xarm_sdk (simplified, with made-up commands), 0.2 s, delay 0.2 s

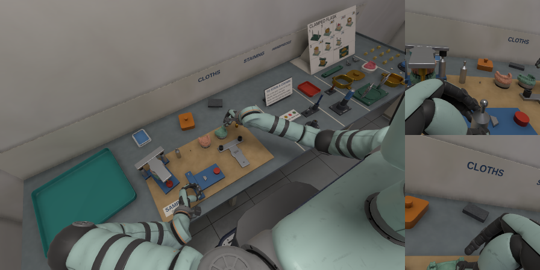R 550 -114 106, 25 40 -88, 86 -52 0, 5, tips 13 27 104, 13 52 105, 6 37 62. L 337 162 88, 14 -80 -59, -98 -18 1, 16, tips 13 -25 104, 20 -53 105, 5 -54 105. Base. Camera 63 234 827, 54 -24 -80, -50 -86 -8
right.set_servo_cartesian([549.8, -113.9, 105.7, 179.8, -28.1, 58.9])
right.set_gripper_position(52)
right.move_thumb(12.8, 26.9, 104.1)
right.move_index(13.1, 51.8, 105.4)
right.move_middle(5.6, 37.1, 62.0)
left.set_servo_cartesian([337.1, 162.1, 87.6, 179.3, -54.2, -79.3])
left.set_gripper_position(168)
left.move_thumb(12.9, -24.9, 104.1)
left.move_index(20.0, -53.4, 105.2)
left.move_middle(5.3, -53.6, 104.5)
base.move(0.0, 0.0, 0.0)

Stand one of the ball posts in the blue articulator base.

right.set_servo_cartesian([549.8, -114.1, 105.5, 179.8, -28.1, 58.9])
right.set_gripper_position(51)
right.move_thumb(12.4, 27.0, 104.1)
right.move_index(13.2, 52.3, 105.6)
left.set_servo_cartesian([335.5, 161.9, 86.9, 179.1, -54.2, -79.5])
left.set_gripper_position(16)
left.move_thumb(15.0, -40.2, 99.0)
left.move_index(18.8, -44.8, 102.4)
left.move_middle(5.0, -47.2, 101.9)
base.move(0.2, 0.1, 0.0)
